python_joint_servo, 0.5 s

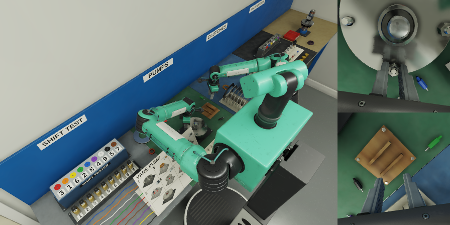R joints 66 62 -87 103 -106 74 -14, 537 -373 139, 0 0 -100, 83 -56 0, 32. L joints 80 0 -116 82 -98 63 -52, 508 -95 78, 0 0 -100, -66 75 0, 16. Torso joints 837. Base. Camera -68 572 1273, 48 -42 -77, -69 -73 -2
right.servo_j([1.151, 1.088, -1.525, 1.793, -1.843, 1.292, -0.243])
right.gripper.move(0.032)
left.servo_j([1.388, 0.008, -2.016, 1.438, -1.718, 1.108, -0.909])
left.gripper.move(0.016)
torso.move(0.837)
base.move(0.000, 0.000, 0.000)

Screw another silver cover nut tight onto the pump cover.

left.servo_j([1.412, -0.009, -2.055, 1.431, -1.680, 1.083, -2.049])
left.gripper.move(0.000)
